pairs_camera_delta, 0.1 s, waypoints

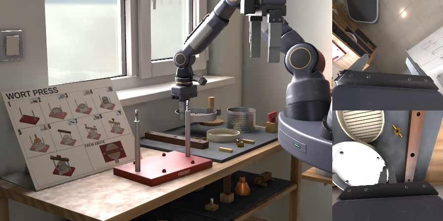R 69 24 2012, 0 98 18, -59 15 -79, 4. L 192 -111 1036, 1 98 18, 12 18 -98, 110. Base. Camera 490, -1 -98 -18

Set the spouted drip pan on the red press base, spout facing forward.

R: position x=-21 y=-48 z=-60 rotation rx=+0.3 ry=+11.8 rz=+1.8 grip=-3 | L: position x=+0 y=+0 z=+0 rotation rx=+0.0 ry=+0.0 rz=+0.1 | base forward=+0 left=+0 turn_left=+0.0
